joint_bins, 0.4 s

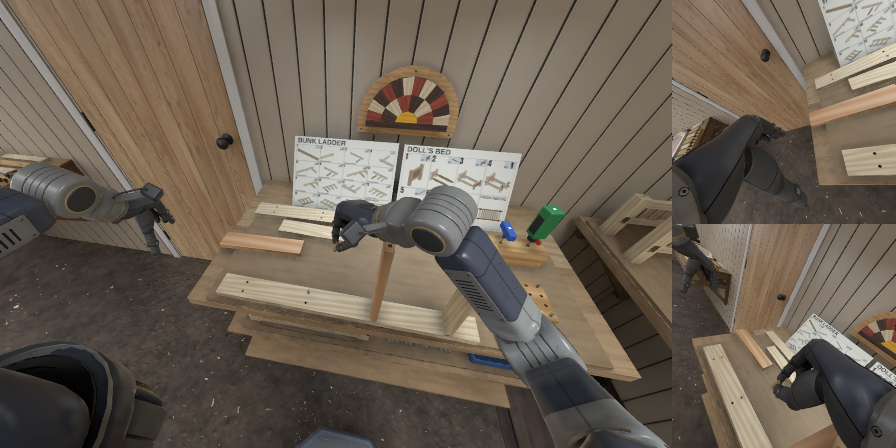R joints 13 56 -50 111 43 -85 36, 445 72 1144, 4 33 -94, 80 55 22, 0, tips 15 37 124, 16 55 126, 6 44 65, -10 41 57, -22 41 52. L joints 96 98 -90 99 80 -55 30, 440 501 1095, 0 0 -100, -93 -38 0, 92, tips 15 8 124, 21 -97 127, 4 -102 125, -12 -102 122, -28 -101 104. Torso joints 652. Base. Head 10 44. Camera 114 17 1517, 71 13 -69, 18 -98 0

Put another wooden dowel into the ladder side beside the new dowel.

99 119 93 94 84 142 143 0 128 128 128 128 128 128 128 128 128 128 128 128 128 128 128 128 128 128 128 128 128 128 245 128 128 128 128 128 128 128 128 128 128 128 128 128 128 128 128 128 128 128 128 128
